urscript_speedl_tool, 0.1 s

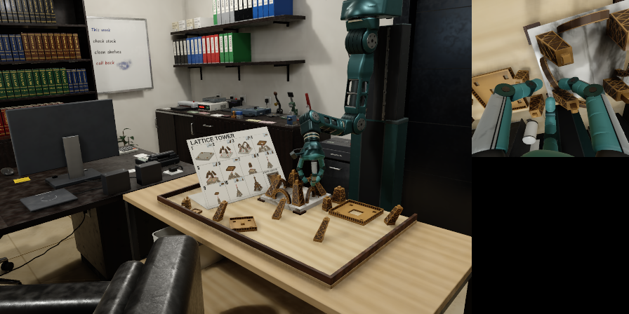R 282 478 1354, 0 100 1, 3 -1 100, 32, tips 0 -24 152, 21 12 153, -21 12 153. Base. Camera 594, -1 26 96, 100 4 0

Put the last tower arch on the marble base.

speedl(in_tool([0.008, -0.005, 0.059, 0.00, 0.00, 0.00]), a=5)
rq_move(199)
set_thumb([0.000, 0.000, 0.000])
set_index([0.000, 0.000, 0.000])
set_middle([0.000, 0.000, 0.000])
set_base([0.000, 0.000, 0.00])
